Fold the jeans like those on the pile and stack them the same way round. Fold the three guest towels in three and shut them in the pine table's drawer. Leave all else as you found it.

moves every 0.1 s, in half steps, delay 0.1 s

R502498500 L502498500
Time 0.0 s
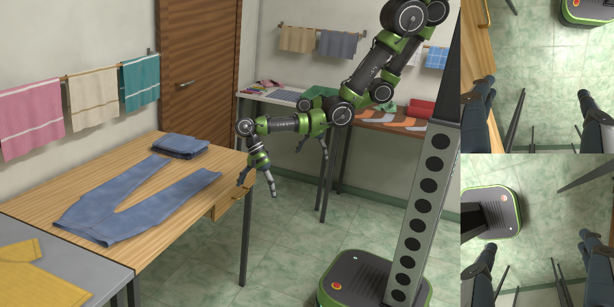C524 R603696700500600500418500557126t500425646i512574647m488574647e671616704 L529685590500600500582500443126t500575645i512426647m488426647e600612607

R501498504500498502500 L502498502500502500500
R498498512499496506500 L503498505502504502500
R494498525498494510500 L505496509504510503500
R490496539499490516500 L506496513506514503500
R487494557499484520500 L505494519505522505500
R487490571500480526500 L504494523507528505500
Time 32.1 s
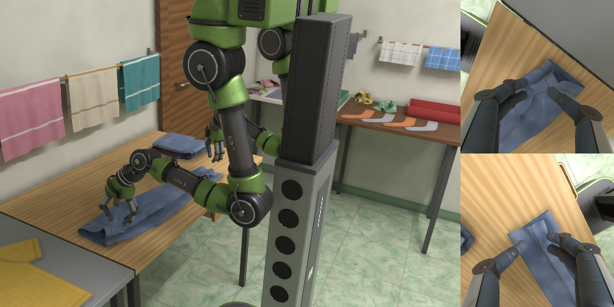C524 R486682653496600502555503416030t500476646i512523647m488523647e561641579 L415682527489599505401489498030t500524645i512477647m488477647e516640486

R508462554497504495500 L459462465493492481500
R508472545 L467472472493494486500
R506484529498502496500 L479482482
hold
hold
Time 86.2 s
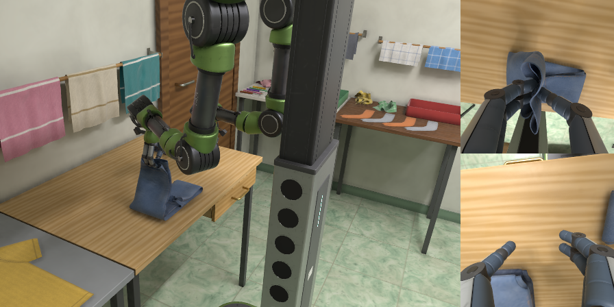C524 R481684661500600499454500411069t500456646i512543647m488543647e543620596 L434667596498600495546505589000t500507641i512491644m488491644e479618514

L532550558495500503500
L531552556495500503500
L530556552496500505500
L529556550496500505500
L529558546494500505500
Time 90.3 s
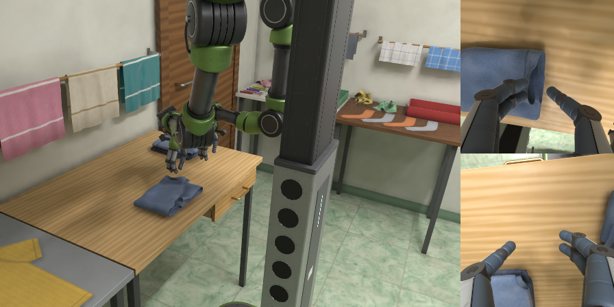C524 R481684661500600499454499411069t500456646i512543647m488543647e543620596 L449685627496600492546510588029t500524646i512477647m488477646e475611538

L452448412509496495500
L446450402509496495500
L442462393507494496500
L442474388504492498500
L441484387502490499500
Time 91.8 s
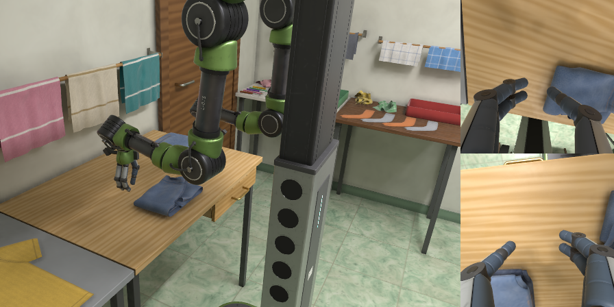C524 R481684661500600499454500411069t500456646i512543647m488543647e543620596 L414673565500600500530500595030t500524646i512477647m488477646e483620504

L444498396501492502500
L456498415500494500500
L467498436500496500500
L481498463
L492500480498498501500
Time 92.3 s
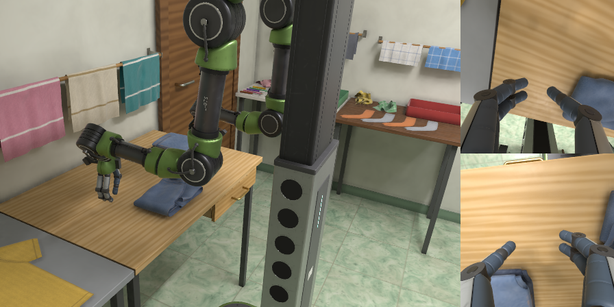C524 R481683661500600499454500411069t500456646i512543647m488543647e543620596 L405673547500600500526499597030t500524646i512477647m488477646e482620502

hold
L501500497
hold
hold
R493500486t500503500i500498500m500498500
R483502473t500512499i500491499m500491499
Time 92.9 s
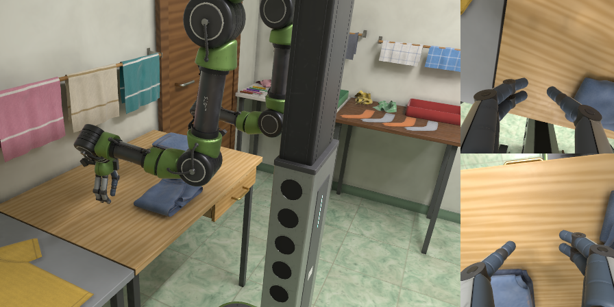C524 R481683661500600499454500411069t500456646i512543647m488543647e543620596 L404674546500600500525500597030t500524646i512477647m488477646e482620502

R468504451496500502500t500504500i500497500m500497500
R454506434495500503500t500513498i500489499m500489499 L502498499
R445506420493500504500t500495500i500502500m500503500
R442506415493500504500
R441506413493502504500t500492501
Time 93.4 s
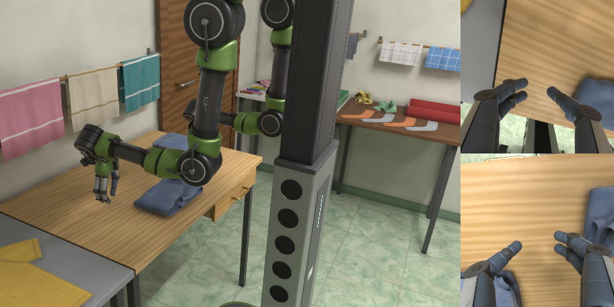C524 R473685650499600497454497411054t500464645i512536646m488536647e542620596 L404673546500600500525500597030t500524646i512477647m488477646e481620502

R440506412493502504500
R440508412493500504500m500501500
R442508411493500504500
R443508412494500505500
R445506416494500505500
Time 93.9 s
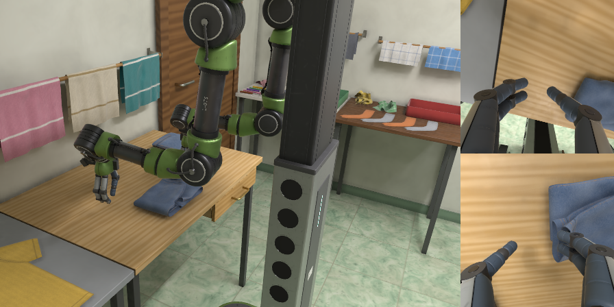C524 R461686633497600493454492412064t500459646i512539646m488540647e538620598 L404673546500600500525500597030t500524646i512477647m488477646e482620502

R452504430493500504500
R464504444
R478502466
hold
hold
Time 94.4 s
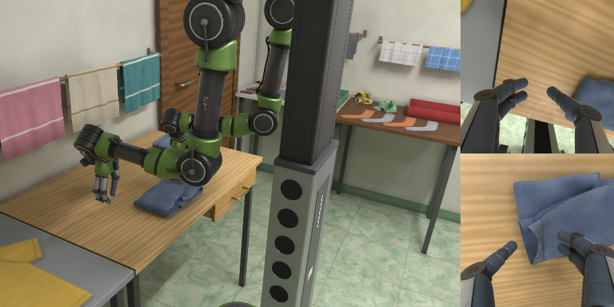C524 R453687621495599490454489412064t500459646i512539646m488540647e532620599 L404673546500600500525500597030t500524646i512477647m488477646e482620502

hold
hold
R500504500
R500512500
R500522500499500503500
R503530501
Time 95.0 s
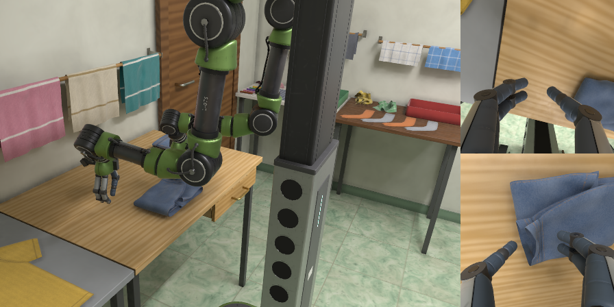C524 R452689620495599490454489412064t500459646i512539646m488540647e532620599 L404673546500600500525500597030t500524646i512477647m488477646e482620502

R501534502
R501536502498500501500
R501536502
R501536502
R501532502
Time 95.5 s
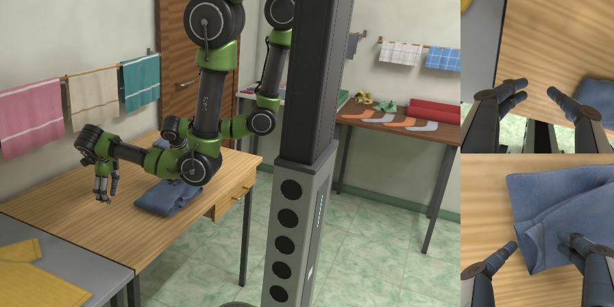C524 R452696621494599489454487412064t500459646i512539646m488540647e531619599 L404673546500600500525500597030t500524646i512477647m488477646e482620502

R500526500
R502516499
hold
hold
hold
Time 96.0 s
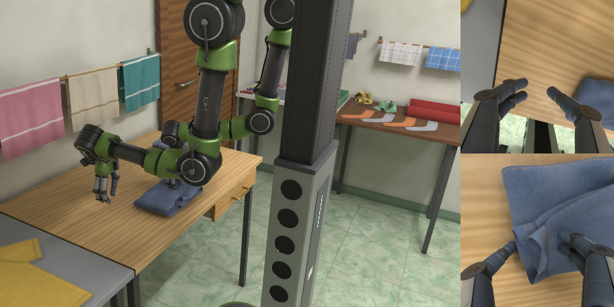C524 R452700621494599489454487412064t500459646i512540646m488540647e530619599 L404673546500600500525500597030t500524646i512477647m488477646e482620502

Ri500501501
R500502500
R500504500500498500500
hold
R502504499
hold
Ri500501500
R502504499
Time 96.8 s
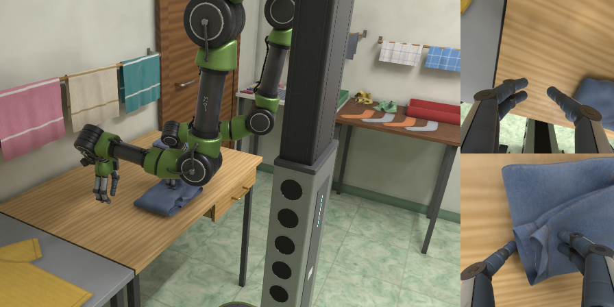C524 R452700621494599488455487412064t500459646i512540647m488540647e529619599 L404673546500600500525500597030t500524646i512477647m488477646e482620502

hold
R502504499
R502504499
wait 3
R502504499498502501500i500502501
R502506499495502503500
R503506501495502503500
hold
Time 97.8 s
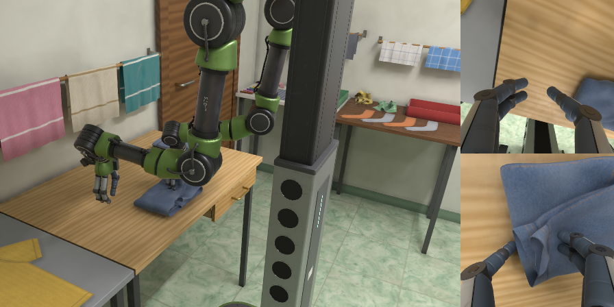C524 R452701621493599486454484413064t500459645i512540647m488540646e530619599 L404673546500600500525500597030t500524646i512477647m488477646e482620502

R502504499498500501500t500504500i500497500m500497500
R500506496498500501500t500513498i500489499m500489499
R499504494496500502500t500524495i500481497m500482497
R499504494496500502500t500530491i500475495m500476495
R499502494496500502500t500524492i500476495m500478495
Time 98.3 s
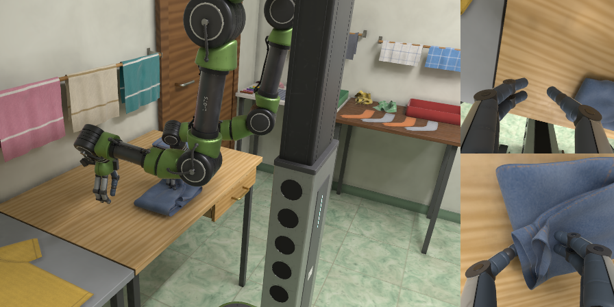C524 R451701620491598483454481413039t500475643i512532646m488530645e530619599 L404673546500600500525500597030t500524646i512477647m488477646e481620502

R500504496496500502500t500512497i500482497m500485498
R502504495496500502500t500503501i500489498m500493499
R502504495495500503500t500494504i500497500m500501501
R502506495495500503500t500488505i500503502m500507502
R501506493495500503500t500486505i500506503m500509503
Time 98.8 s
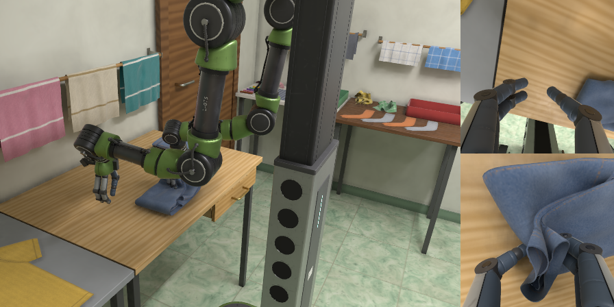C524 R450701619490597480455478414019t500484642i512522644m488519644e530619599 L404673546500600500525500597030t500524646i512477647m488477646e481620502

R501504493495500503500i500504503m500506503
R500502491493500504500m500504502
R500504491493500504500t500504499i500499500m500498500
R498504492491500505500t500516495i500490497m500489497
R498504492491500505500t500526490i500483494m500481494
